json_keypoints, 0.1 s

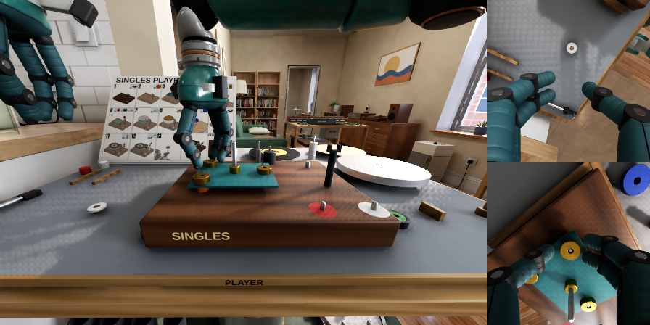R 488 68 89, 0 1 -100, 84 -53 0, 32, tips 0 -26 146, 12 25 147, -12 23 147. L 416 263 175, 0 -1 -100, -91 -42 0, 30, tips 0 24 146, 12 -23 147, -12 -23 147. Base. Head 0 19. Camera 192 0 178, 95 0 -32, 0 -100 0
{"right": {"points": [487.8, 66.7, 209.3, 465.6, 81.5, 89.4, 509.8, 53.6, 89.2], "thumb": [0.0, -25.6, 145.8], "index": [11.5, 24.8, 147.1], "middle": [-11.5, 22.9, 146.8]}, "left": {"points": [416.4, 263.8, 295.4, 393.7, 252.8, 175.4, 439.2, 273.6, 175.3], "thumb": [0.0, 24.0, 145.5], "index": [11.5, -23.3, 146.7], "middle": [-11.5, -22.9, 146.6]}, "base": [0.0, 0.0, 0.000], "head": [-0.001, 0.329]}

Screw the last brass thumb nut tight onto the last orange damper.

{"right": {"points": [488.3, 66.1, 209.4, 463.2, 69.6, 89.5, 512.5, 64.1, 89.3], "thumb": [0.0, -24.3, 145.2], "index": [11.5, 22.8, 147.0], "middle": [-11.5, 21.9, 146.8]}, "left": {"points": [416.7, 263.7, 295.5, 394.1, 252.7, 175.5, 439.4, 273.4, 175.4], "thumb": [0.0, 24.5, 145.2], "index": [11.5, -23.1, 146.7], "middle": [-11.5, -22.7, 146.6]}, "base": [0.1, 0.0, 0.000]}
